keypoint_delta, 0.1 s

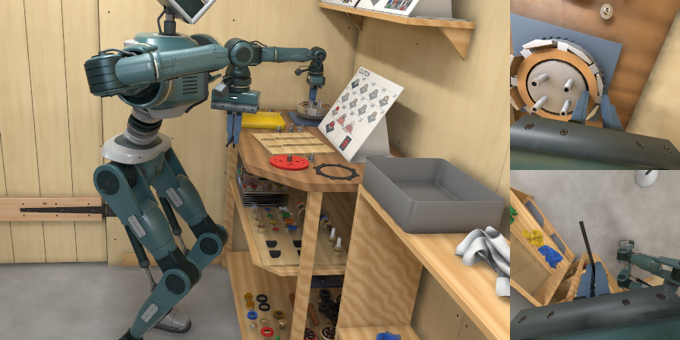R -27 361 1177, 0 100 0, -99 0 17, 4. L 290 476 2197, -1 100 6, -12 -6 99, 23. Base. Camera 1388, 3 35 94, 100 -7 0

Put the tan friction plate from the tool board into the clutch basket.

R500500500496500501505500500 L500501500498498515502500485 B500500500
